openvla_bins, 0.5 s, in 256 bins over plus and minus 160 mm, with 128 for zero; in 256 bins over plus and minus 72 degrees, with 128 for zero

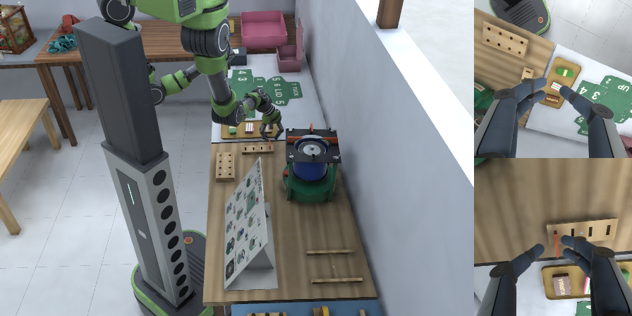R 165 -102 2014, 4 76 64, -100 3 2, 27, tips 0 -22 146, 12 21 147, -12 23 147. L -68 -319 1952, 3 76 65, -30 -62 73, 20, tips 0 19 146, 12 -18 147, -12 -18 147. Base. Camera 1327, -4 -76 -65

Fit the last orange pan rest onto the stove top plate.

127 133 135 128 127 128 0 128 137 125 128 121 126 128 120 126 128 128 128 128 128 128 41 128 128 128 128 128 128 128 128 128 128 128 128
